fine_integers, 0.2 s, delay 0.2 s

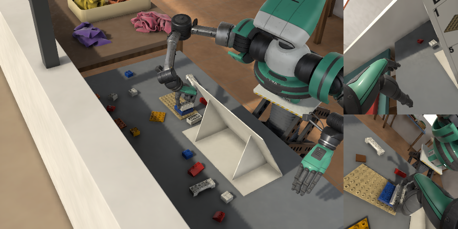R 378 -289 56, -1 0 -100, -98 22 1, 37, tips 14 13 124, 15 84 125, 6 45 63, -11 43 56, -22 42 51. L 472 364 148, 0 1 -100, -100 0 0, 96, tips 15 12 123, 21 -106 124, 4 -106 125, -13 -107 122, -28 -104 102. Base. Camera 1455 724 1189, -54 -56 -63, -72 70 0
37759,-28867,5617,19608,-24488,-115,3686,1428,1271,12436,1480,8414,12476,598,4499,6251,-1057,4263,5591,-2195,4152,5104,47234,36407,14819,-22182,22167,52,9600,1505,1198,12309,2111,-10565,12424,397,-10619,12530,-1255,-10691,12154,-2813,-10440,10221,0,0,0

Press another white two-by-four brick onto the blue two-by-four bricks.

37666,-29204,4828,19683,-24509,-99,2132,1845,5768,11031,2086,3315,10683,598,4501,6242,-1032,4254,5590,-2121,4066,5180,47239,36394,14825,-22182,22167,54,9600,1502,1196,12309,2112,-10564,12424,397,-10617,12530,-1257,-10692,12153,-2815,-10438,10221,1,0,1
